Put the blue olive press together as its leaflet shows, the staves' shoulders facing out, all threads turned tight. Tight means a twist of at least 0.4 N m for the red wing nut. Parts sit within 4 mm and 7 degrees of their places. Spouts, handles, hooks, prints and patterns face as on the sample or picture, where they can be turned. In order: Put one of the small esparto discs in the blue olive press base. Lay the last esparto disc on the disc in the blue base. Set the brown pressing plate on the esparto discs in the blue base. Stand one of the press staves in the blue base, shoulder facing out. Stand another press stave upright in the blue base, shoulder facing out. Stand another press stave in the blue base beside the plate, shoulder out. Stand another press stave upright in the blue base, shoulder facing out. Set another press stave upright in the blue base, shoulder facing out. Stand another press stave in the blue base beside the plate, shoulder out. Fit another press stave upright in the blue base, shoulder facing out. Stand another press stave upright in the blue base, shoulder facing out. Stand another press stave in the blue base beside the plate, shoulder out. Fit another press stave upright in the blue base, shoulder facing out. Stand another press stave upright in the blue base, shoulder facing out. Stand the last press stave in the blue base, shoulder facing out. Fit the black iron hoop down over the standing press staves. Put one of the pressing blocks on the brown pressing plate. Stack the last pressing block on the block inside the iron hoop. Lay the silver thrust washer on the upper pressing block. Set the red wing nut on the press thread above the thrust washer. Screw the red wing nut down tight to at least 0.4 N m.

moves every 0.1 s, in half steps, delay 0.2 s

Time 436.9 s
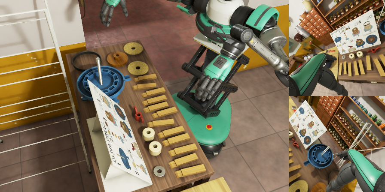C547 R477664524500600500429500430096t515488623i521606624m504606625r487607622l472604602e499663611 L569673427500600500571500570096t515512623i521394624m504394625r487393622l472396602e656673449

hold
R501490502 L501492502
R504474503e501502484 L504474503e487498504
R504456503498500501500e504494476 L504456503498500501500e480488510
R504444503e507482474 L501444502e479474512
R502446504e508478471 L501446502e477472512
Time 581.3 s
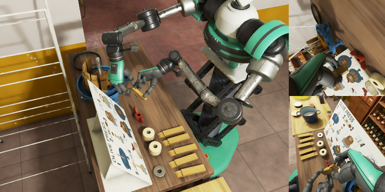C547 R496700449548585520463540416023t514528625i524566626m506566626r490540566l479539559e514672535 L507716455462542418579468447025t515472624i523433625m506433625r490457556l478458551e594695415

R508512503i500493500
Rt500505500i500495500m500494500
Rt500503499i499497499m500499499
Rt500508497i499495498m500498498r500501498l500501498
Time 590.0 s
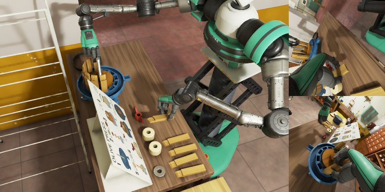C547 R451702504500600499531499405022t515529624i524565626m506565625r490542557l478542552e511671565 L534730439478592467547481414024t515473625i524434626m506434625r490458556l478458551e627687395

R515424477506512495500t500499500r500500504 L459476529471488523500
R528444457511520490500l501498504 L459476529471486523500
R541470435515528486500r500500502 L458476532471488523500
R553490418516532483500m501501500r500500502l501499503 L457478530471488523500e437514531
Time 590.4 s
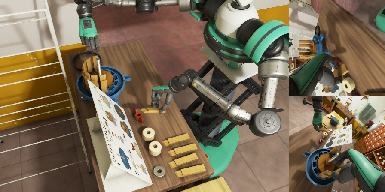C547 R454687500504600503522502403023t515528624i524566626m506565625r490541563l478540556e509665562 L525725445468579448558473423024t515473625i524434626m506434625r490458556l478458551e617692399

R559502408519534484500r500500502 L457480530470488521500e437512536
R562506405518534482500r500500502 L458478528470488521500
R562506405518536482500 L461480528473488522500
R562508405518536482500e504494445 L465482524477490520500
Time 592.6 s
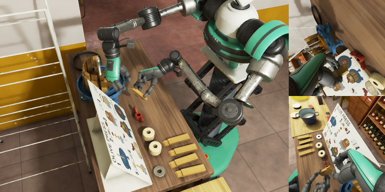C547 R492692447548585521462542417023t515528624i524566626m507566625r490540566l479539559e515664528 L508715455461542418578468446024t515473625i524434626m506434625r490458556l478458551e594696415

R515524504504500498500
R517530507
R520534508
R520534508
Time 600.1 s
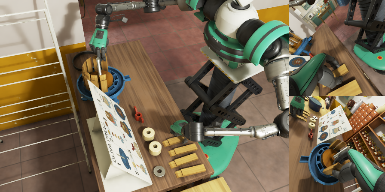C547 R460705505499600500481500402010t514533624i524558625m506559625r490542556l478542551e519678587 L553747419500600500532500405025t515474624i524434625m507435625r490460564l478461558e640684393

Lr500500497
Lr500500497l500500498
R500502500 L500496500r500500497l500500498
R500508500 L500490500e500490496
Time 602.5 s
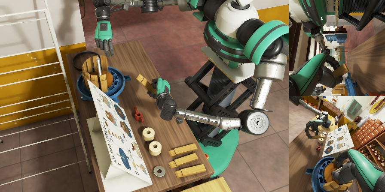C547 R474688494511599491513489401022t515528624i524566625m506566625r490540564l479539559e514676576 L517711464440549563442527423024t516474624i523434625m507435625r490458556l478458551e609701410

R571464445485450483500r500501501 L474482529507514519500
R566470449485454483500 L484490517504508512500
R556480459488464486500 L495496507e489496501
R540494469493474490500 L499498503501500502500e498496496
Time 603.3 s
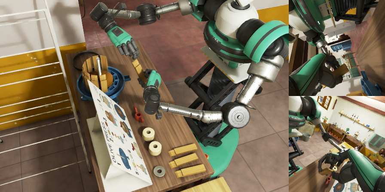C547 R497679477535593487558468425022t515528624i524566625m506566625r490540566l479539560e512677557 L509705473442532575427520435024t516473624i523434625m507435625r490458556l478458551e600701416

hold
hold
hold
R500504500502498499500
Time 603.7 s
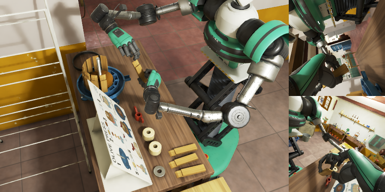C547 R498680477535593487557468425022t515528624i524566625m506566625r490540566l479539560e512677557 L509705473441532575427520434024t516473624i523434625m507435625r490458556l478458551e600701416

R502510499501498497500
R503518496501496497500
R507526496501496497500
R512534496
R513538496499498498500e505516511
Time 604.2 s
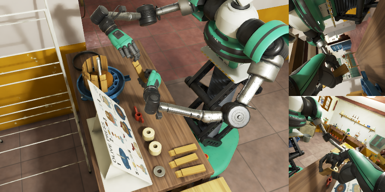C547 R498683476537592489558467426022t515528624i524566625m506566625r490540566l479539560e513679556 L509705473441532575427520434024t516473624i523434625m507435625r490458556l478458551e600701416

R513536496
R513530496t500501500i500498500m500497500
R510522497t500504500i500496500m500495500
R506514499i500496500
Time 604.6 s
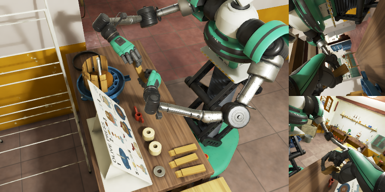C547 R501690476538592489559466427022t515528624i524566625m506566625r490540566l479539560e514682558 L510705473442532575427520434024t516473624i523434625m507435625r490458556l478458551e600701416

Ri500496500m500495500
Rt500503500i500496500m500496500 Lt500490498i500503500m499505499r500499499
Ri500496500
Rt500499500i499500500m500499500
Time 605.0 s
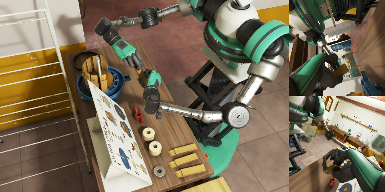C547 R502693475538592489559466426014t515532624i524561625m506560625r490540566l479539560e515683558 L510705473441532575427520434024t516473624i523434625m507435625r490458556l478458551e600701416

Rt501504499i499499500m500498499r500500499l500500499
Rt501508498i499498499m500496498r500500497l501500497 Lt500493498i500503499m500505498
Ri500497499 Lt500498500i500501500m500502500
Rt501508498i500496499m500495498r500500497 Lt500501500i500499500m500499500
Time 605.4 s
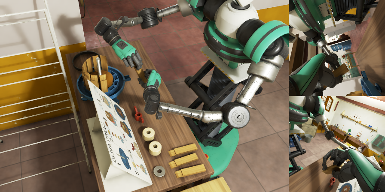C547 R502693475538592489559466426012t515532624i523560625m506559626r490540565l479539559e515683558 L509705473442532575427520434024t516473624i524434626m506434626r490457556l478458551e600701416

Rr500500497l501500497 Lt500501500i500498500m500498500
Lt500501500i500498500m500498500
Rr500500497 Lt500502500i500497500m500497500
Rr500500497l500500498 Lt500505500i500494500m500494500r500501501l500501501
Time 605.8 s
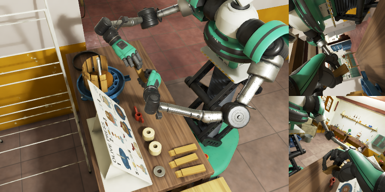C547 R502693475538592489559466426010t515533624i524559625m507559625r491540561l480539555e515683558 L509705473442532575427520434028t516475625i524432626m506433626r490457556l478458551e600701416

Li500496500m500496500r500501502l500500503
Lt500502499m500498499r500502506l500501503
Rr499501498l500501499 Lr500501504l501503504
Lt500499500r500502504l501502505
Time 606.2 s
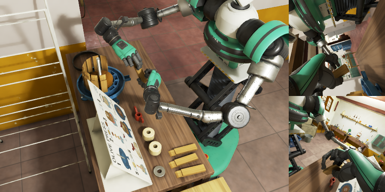C547 R502693475538592489559466426010t515533624i524559625m507558625r491540558l479539553e515683558 L509705473441532575427520434037t515479625i524427626m506428626r490458557l478459553e600701416

Li500501499r500500505l500500503
Rr500501499l500501499 Ll500499503
L506496495l500500502
L511494486
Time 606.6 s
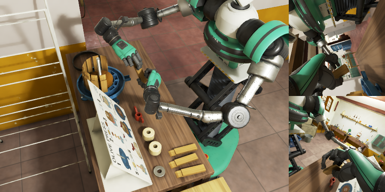C547 R502693475538592489559466426010t515533624i524559625m507558625r490541557l479540552e515683558 L509705473441532575427520434036t515478624i524428625m506428625r490460564l478461558e600701416

R499496503r500502499l500501499 L523494471498498496500r500500501
R494494505 L534496456496494491500l501500500
R479494508501498506500 L546506444491488482500
R462496510503494514500 L554518433488480472500e573486453
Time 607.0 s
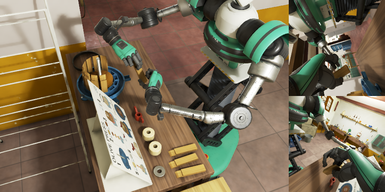C547 R501692476538592489559466426010t515533624i524559625m507558625r490542556l478541551e514683558 L513704469441533574428520433035t516478624i524428625m506428625r490460566l478461559e604701412

R445502510505490524500 L560532428485472461500e583478448
R430512508508488534500 L561538425482468455500e585470451
R423520502508486538500 L560542423480468454500
R424522500508486538500 L559542421480468454500i500499500
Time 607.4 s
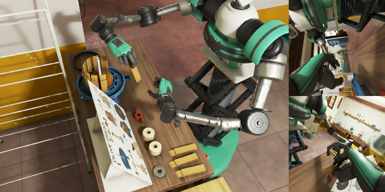C547 R492693478527596493566476429010t515533624i524559625m507558625r490543556l478542551e512676554 L524710454440553560446528421035t516478624i524428625m506428625r490460566l479461559e621697402

R435524494507488532500 L560544423481466453500i500500501m500501500
R448522490505492524500 L558544424481466453500
R465518484 L558544422479466453500i500501500
R478514482501498506500 L558544422479466453500e543452479
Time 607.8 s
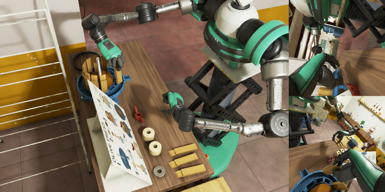C547 R476698478504600499576497435010t515533624i524559625m507558625r490543556l478542551e511669546 L537720437451579537476529407036t516478624i524428626m506428625r490460566l479461559e635689396

R488510484 L556544423479466453500
R493506490 L554544424480468454500
R498502496500500500500 L551542428481470458500
L546538435483472461500
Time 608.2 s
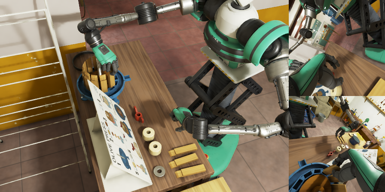C547 R472701475500600500577500436010t515533624i524559625m507558625r490543556l478542551e511666541 L549730420475596514508517402035t516478624i524429625m506429625r490460566l479461559e643680392

L534528452488480470500
L521518470493488481500
L510508488496494491500
hold
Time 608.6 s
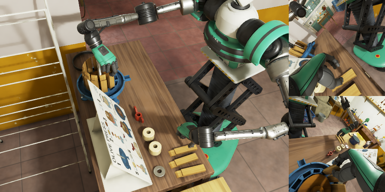C547 R472701474500600501577500436010t515533624i524559625m507558625r490543556l478542551e511666540 L559738407497600502527503404035t516478624i524429625m506429625r490460566l479461559e644678392

hold
hold
hold
hold
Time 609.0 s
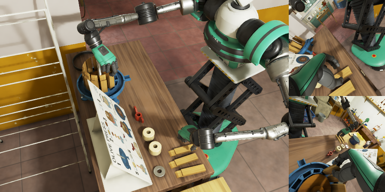C547 R472701474500600500577500436010t515533624i524559625m507558625r490543556l478542551e511666540 L560738406500600500529500404035t516478624i524429625m506429625r490460566l479461559e645678392

hold
R500500500 L500504500
R499500498502500499500 L500508500
R499504498 L500516500
R499508498503498501500 L501524502
R502510499 L501528502
R502510499 L501526502
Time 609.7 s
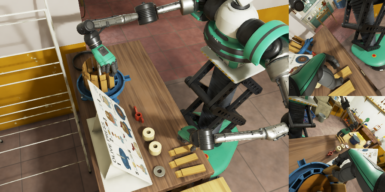C547 R472702474500600501577501436010t515533624i524559625m507558625r490543556l478542551e512666539 L559741406500600500529500404035t516478624i524429625m506429625r490460566l479461559e644679392

R500512500 L501520502
R500512500 L499516503
R500508500 L499510503
R500504500
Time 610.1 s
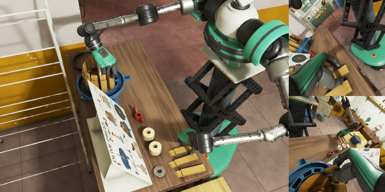C547 R472704474500600502577501436010t515533624i524559625m507558625r490543556l478542551e512667539 L560746407500600500529500404035t516478624i524429625m506429625r490460566l479461559e644681393

L501500502
L501500502t499497500i500502500m500503500
Lt499495500i500505500m500505500
Lt500495500
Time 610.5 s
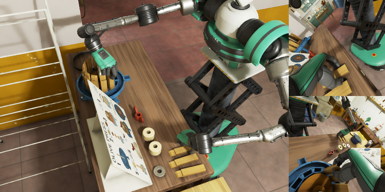C547 R472705474500600502577501436010t515533624i524559625m507558625r490543556l478542551e512667539 L559747407500600500529500404035t515478625i524429625m506429625r490460566l479461559e643681393

Lt500495500i500505500m500505500
Lt500498500i500505500m500505500
Lt500496499i500501500m500501500
Lt501491498i499502499m500502499r500500498l500500498
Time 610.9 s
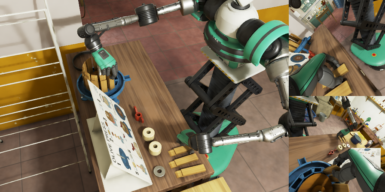C547 R472705474500600502577501436010t515533624i524559625m507558625r490543556l478542551e512667539 L559747407500600500529500404026t515475625i524434625m506434625r490460566l479461559e644681393

Lt501489497i499502499m500502498r500500497
Lt501489498i499505499m500504498l501500497
Lt501491498m500505498r500500497
Lr500500497l501499498
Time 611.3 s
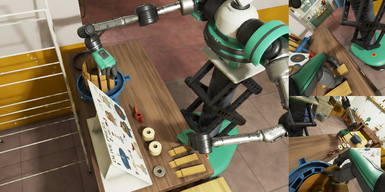C547 R472705474500600502577501436010t515533624i524559625m507558625r490543556l478542551e512667539 L559747407500600500529500404024t515473624i524433625m506434625r490460564l479461557e644681393

Ll500500498
Lt500491498r500500497l500500498
hold
Lr500499497l500499498
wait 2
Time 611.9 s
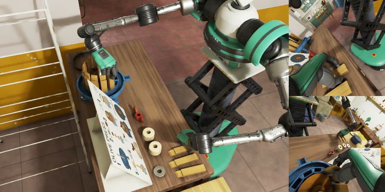C547 R472705474500600502577501436010t515533624i524559625m507558625r490543556l478542551e512667539 L559747407500600500529500404024t515473624i524434626m507434625r490459559l479460553e643681393

R501502502 L500498500t501491498r500499498l500499498
R501506502 L500494500
R500514500 L500484500
R500518500 L498476501r499499499
R502516499499500503500 L494470505497498504500
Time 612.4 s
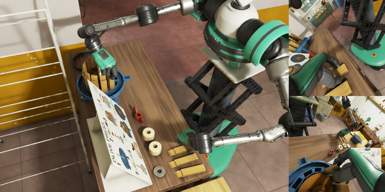C547 R472707474500600502577501436010t515533624i524559625m507558625r490543556l478542551e512668539 L559746407500600500529500404024t515473624i524434626m507434625r490458556l478459551e644681393

R501510502t500506498i500497499m500497499 L488466512494496505500
R501504502t500502500i500499500m500499500 L482462522491496509500
Rt500499500i500501500m500501500 L472462529486494512500
Rt500499500i500502500m500501500 L463468538481490516500
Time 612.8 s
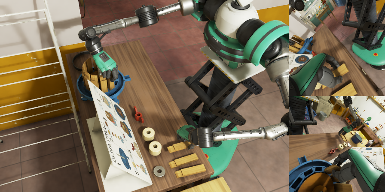C547 R472709474499600502577502436011t515533624i524559625m507559626r490543556l478542551e512669540 L557739409496600497531498405024t515473624i524434626m507434625r490458556l478459551e645679392

Rt500498500i500502500m500502500 L456474546476488519500e494492496
R500492500t500498500i500503500m500503500 L452476551474488520500
R500482500t500496500i500504500m500504500 L450476552475488521500
R500464500500502500500t500497500i500505500m500505500r500498504l500499503 L451476553475488521500
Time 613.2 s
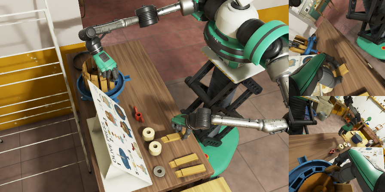C547 R472709474499600502577502436015t515531624i524561626m507561626r490543556l478542551e512669540 L548733418486597480539487409024t515473624i524434626m507434625r490458556l478459551e643678391

R502450499502504499500i500503500 L451478553473488522500
R505446493504510498500r500498507l501498506 L448476553473488522500
R510450484507518496500l501499503 L450478552473488522500
R516464474513532494500r500499504l500500502 L450478552473488522500
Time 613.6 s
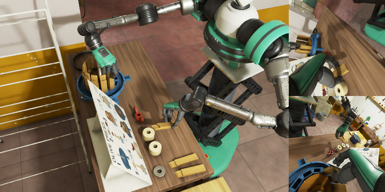C547 R472700474499600503575502434023t515528624i524565625m507566626r490541560l478540554e511666540 L537728428474588460550477416024t515473624i524434626m507434625r490458556l478459551e636683393

R521476465517544489500l500500502 L448478553473488522500
R523486462519552488500r500500502e500496496 L448478553475488521500
R524488459520556490500r500500502e499498498 L450478552473488522500
R524488459520556490500l500500502e501498493 L450480552473488522500
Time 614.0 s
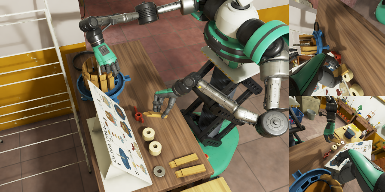C547 R476694467508599513553507416023t515528624i524565625m507566626r490540564l478540557e512664538 L526723438466574442561471426024t515473624i524434626m507434625r490458556l478459551e622692398

R524490459522556489500e503498487 L450480552473488522500
R524490459522556489500 L450480547475488521500
R524492459521556488500 L453482545476488519500
R524488459519556488500 L460482540479490517500
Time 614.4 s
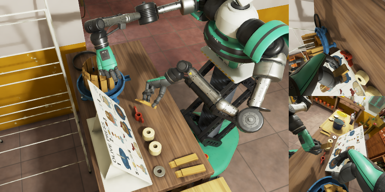C547 R482692459523595522517519403023t515528624i524565625m507566626r490540566l478540559e512663535 L515719448462557427572468438024t515473624i524434626m507434625r490458556l478459551e606698408

R524490459520556490500 L469488533484494512500
R525492461520554490500 L481492521488496508500
R525496465520552490500 L490494512492498506500
R522502473516542492500 L494498505
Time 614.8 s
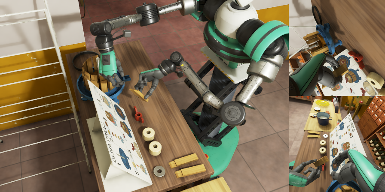C547 R487690451539589523481532407023t515528624i524565625m507566626r490540566l478540559e513662531 L508715454462543418578468446024t515473624i524434626m507434625r490458556l478459551e596700417

R521508483511528495500
R514510493505516497500 L500500500
R509510500
hold
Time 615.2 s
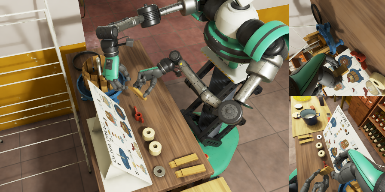C547 R492691447548586521462541417023t515528624i524565625m507566626r490540566l478540559e514663529 L507715455461541418579468447024t515473624i524434626m507434625r490458556l478459551e595700417

hold
hold
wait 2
R505502502
R508506503501498502500
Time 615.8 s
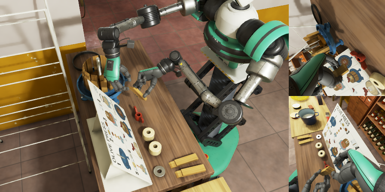C547 R492692447548585520462541417023t515528624i524565625m507566626r490540566l478540559e514663530 L507715455461542418579468447024t515473624i524434626m507434625r490458556l478459551e596700417

R513514505499498503500
R519520506499496503500
R521528507499498503500
R522532509e496522524
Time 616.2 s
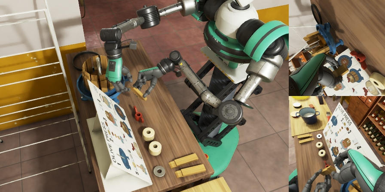C547 R495695448546586521462540417023t515528624i524565625m507566626r490540566l478540559e514666532 L507715455461542418579468447024t515473624i524434626m507434625r490458556l478459551e596700417

R520532508e498520523
R515528508t500502500i500497500m499496500e500518518
R512522505t500505500i500495500m499494500e500514513
R508514503i500495500m500494500
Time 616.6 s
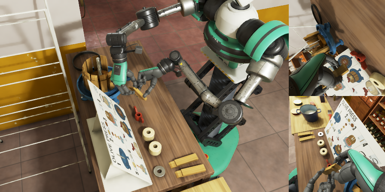C547 R498701449545587521462540416022t515528624i524565625m507565626r490540566l478540559e513671537 L507715455461542418579468447024t515473624i524434626m507434625r490458556l478459551e596700417

Rt500504500i500494500m500495500
Rt500504500
Rt500501500i500499500m500498499
Rt500505498i499498499m500497498r500500499l501500499
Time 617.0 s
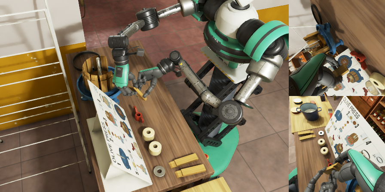C547 R499703449545587521462540416012t515532625i524559626m506559626r490540566l478540559e513672538 L507715455461542418578468447024t515473624i524434626m507434625r490458556l478459551e596700417

Rt501509497i499497498m500496497r500500497l501500497
Rm500496498 Lt501494499i500504499m499503499r500499500
Ri499496499m500495499r500500497 Lt500498500i500501500m500501500r500499500
Rr500500497l500500498 Lt500501500i500499500m500499500r500501500
Rl500500498 Lt500501500i500498500r500501500
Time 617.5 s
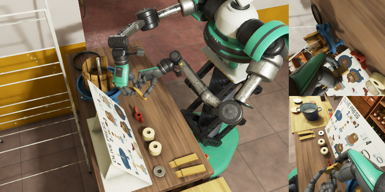C547 R499703449545587521462540416010t515533624i524559625m507559625r490540563l479540557e513672538 L507715455461542418578468447025t515474625i524434626m506434625r490457556l478459551e596700417

Rt500508498r500500497l500501498 Lt500501500i500498500m500498500
Lt500502500i500497500m500497500
Rr500501497l500501498 Lt500505500i500494500m500495500r500500501l500501501
Lt500504500i500496500r500502503l501502503
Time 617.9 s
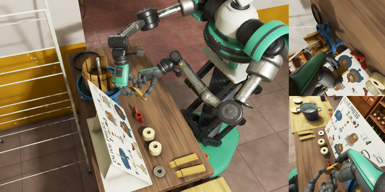C547 R499703449545587521462540416010t515533624i523559626m507558626r491540560l479540554e513672538 L507715455461542418579468447029t515475625i524431626m507432625r490458556l478459551e596700417

Lm500497500r500501506l501502505
Rm499496498r499501499l500501498
Lr500500503
Lr500500502l500500502
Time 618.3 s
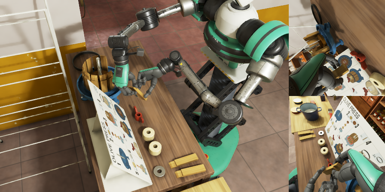C547 R499703449545587521462540416010t515533624i523559626m507558626r490541557l478541552e513672538 L507715455461542418579468447037t515479625i524427626m507427625r490460561l479461555e596700417

Rr500501499 Lr500500502
L503496505r500500502l500500502
L506492513r500500502
R496496497 L514490520502500499500r500500502l501500502
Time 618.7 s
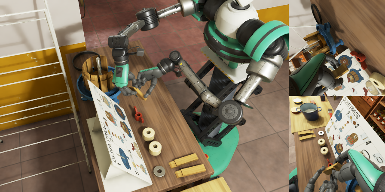C547 R499703449545587521462540416010t515533624i523559626m506558626r490542556l478542551e513672538 L508715455461542418579468447037t515479625i524427626m507427625r490460564l478461558e596700417

R492492497 L524488517504502496500r500500502
R485488505497500504500 L535494498512504492500
R478484518495502509500 L544504472518506487500e544494458
R469480542495506516500 L552516443526510480500
